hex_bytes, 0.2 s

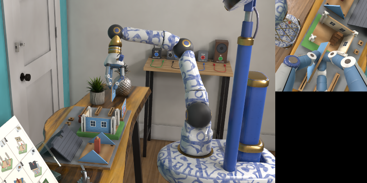R -96 553 1594, -2 89 -46, -99 3 11, 1, tips 0 -10 147, 6 5 146, -6 5 146. Base. Camera 753, 1 34 94, 100 -3 0

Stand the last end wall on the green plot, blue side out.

9FC7748C77FD80080FFFF800800800800800800800800800800800800
